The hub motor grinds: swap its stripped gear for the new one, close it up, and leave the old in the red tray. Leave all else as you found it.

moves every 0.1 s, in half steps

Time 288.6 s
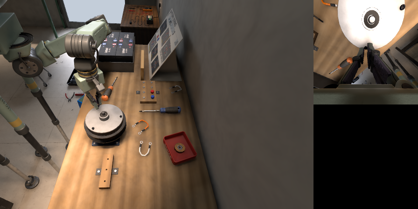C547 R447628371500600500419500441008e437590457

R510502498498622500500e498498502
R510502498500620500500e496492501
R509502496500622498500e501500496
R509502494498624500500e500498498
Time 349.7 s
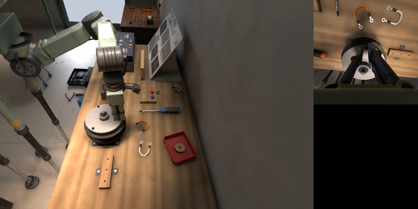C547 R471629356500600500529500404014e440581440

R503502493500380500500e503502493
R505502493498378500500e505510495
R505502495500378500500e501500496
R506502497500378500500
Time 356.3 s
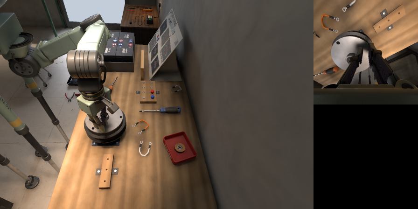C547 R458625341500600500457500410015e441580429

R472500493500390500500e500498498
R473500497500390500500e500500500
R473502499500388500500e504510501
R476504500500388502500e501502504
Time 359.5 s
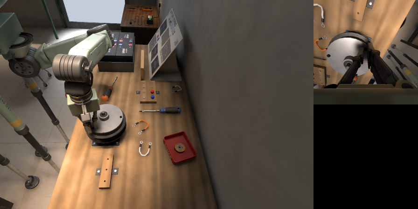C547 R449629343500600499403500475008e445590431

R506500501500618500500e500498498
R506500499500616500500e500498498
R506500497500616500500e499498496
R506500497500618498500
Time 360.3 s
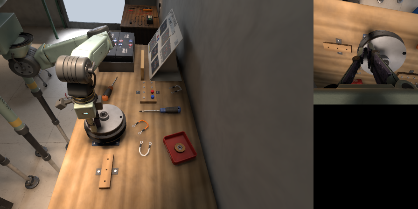C547 R451629342500600500493500600008e445590429

R499498494500618498500
R497498494500620498500e499498496
R497498494500620500500
R495498495500620500500e505514493
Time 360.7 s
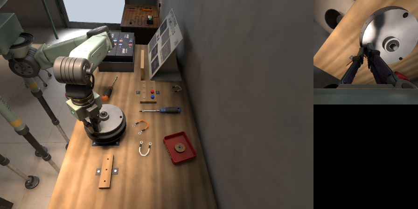C547 R451629340500600500572500570008e446591428

R495498497500610500500
R496498499500572500500
hold
hold
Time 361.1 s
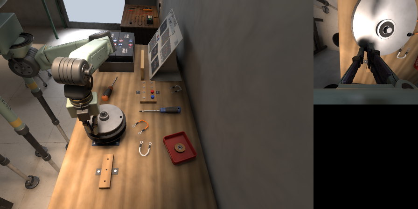C547 R450629340500600500597500523008e447594426

hold
hold
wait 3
R500496500500452500506
R504496501500402500500
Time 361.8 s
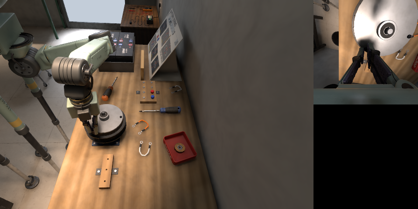C547 R450629340500600500593500537008e446593427

R505496503498382500500
R505498507500378500500
R503502508500378500500
R501500506500378500500
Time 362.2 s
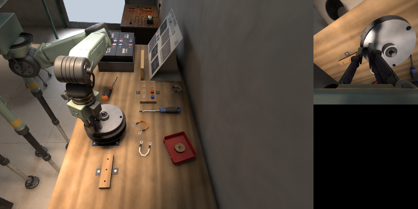C547 R451629341500600500530500595014e444586429

R499500506500380500500
R499500506500378502500e492482510
R499500506500380500500e494488509
R497500505500378500500e499500506
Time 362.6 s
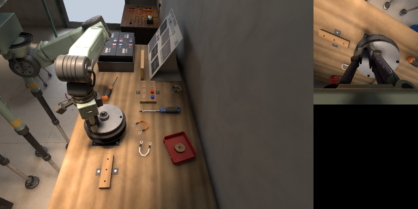C547 R451629342500600500444500583014e442581431

R494500503500382500500e499500506
R494500503498378500500e503508504
R494500503500378500500e499498504
R494500501500382500500e500500500
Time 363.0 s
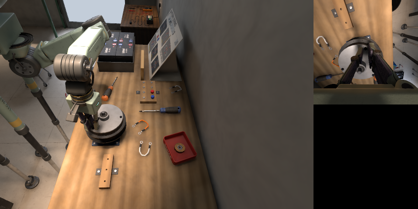C547 R450629343500600500400500510014e442581432

R494500499500378500500e498494500
R493500497500378500500e500500500
R495500497500380500500e501502496
R495500495500380502500e501504496
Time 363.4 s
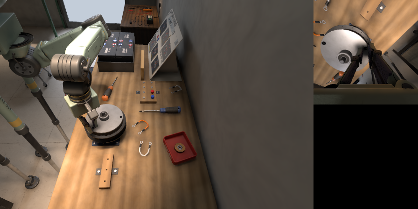C547 R448629343500600500431500428014e442581432

R497500494500380502500e505508493
R499500494500380500500e501498494
R501500494500378500500e501500494
R501500494500380500500e499496494
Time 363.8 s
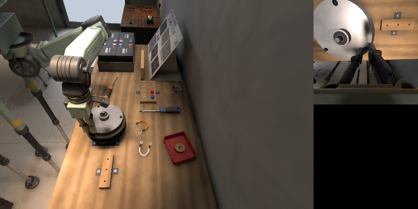C547 R448629341500600500512500401014e442581431

R503500493500380500500e501502494
R503500495500380500500e499496494
R503500495500380500500
R506498497500386500500
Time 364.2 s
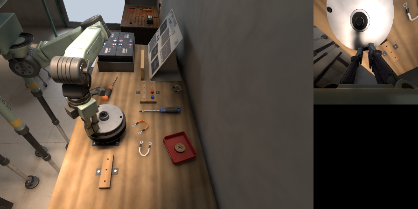C547 R449629340500600500585500447014e441579430

R504498499500428500500
R502500500500472500500
hold
hold
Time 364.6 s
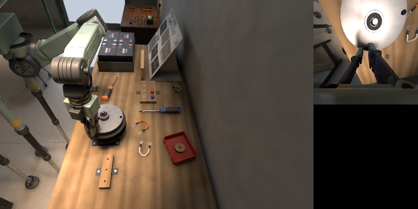C547 R449629340500600500597500477014e439576430

hold
hold
hold
R500502500
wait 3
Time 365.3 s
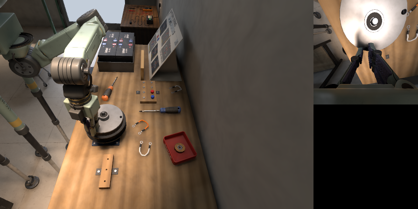C547 R449629340500600500597500477014e439576430

R498500500500550500493e512524500
R496500503500600500500
R495502505500620500500
R495500505500622500497
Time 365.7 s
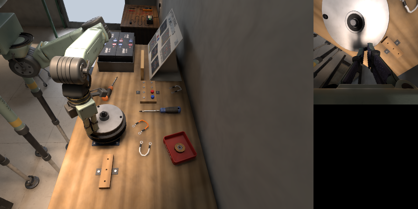C547 R448629341500600500560500420008e442582430

R497500505500620500500e518544499
R497500507500620500500
R499500506500622500500
R501500506500622500500e503508504
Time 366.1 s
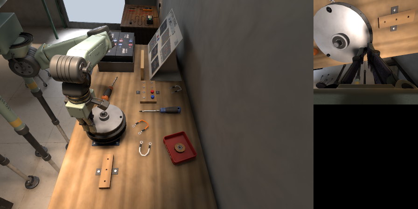C547 R448629342500600500476500403008e445590429

R501500506500618500500
R503500506500622500500e497496507
R505500505500622500500
R505500503500620500500e497492505
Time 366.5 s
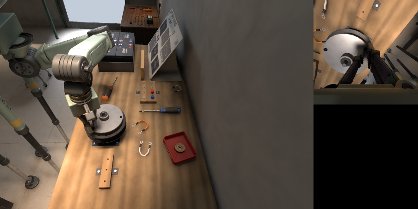C547 R449629343500600499409500458008e445591430

R507500503500620500500
R506500501500620500500e498494500
R506500499500620500500e499496496
R506500497500620498500e501502496
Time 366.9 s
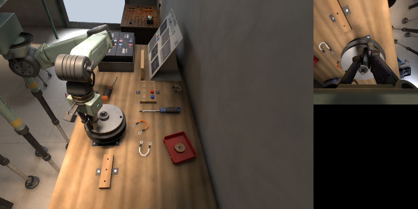C547 R450629343500600500410500545008e445590431

R506500497500624498500e499498496
R503500495500620500500
R503500495500620500500e499494494
R501500494500620500500
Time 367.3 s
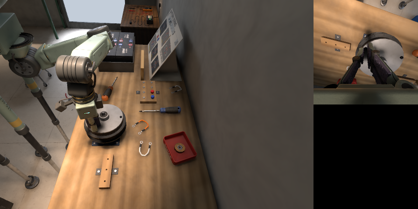C547 R451629342500600500479500598008e445590429

R501500494500620498500e501500494
R499500494500622500500e499496496
R497500494500620500500
R495500495500622500500e499496496
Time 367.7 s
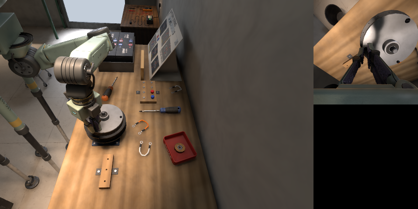C547 R451629340500600500563500578008e446591428

R495500495500620500500
R495500497500612500500
R496500499500570500500
hold
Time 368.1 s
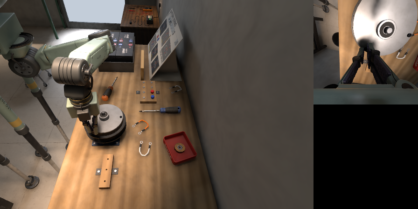C547 R450629340500600500597500524008e446593427

hold
hold
R502500502498450500506
R504500501498402500500e490470512
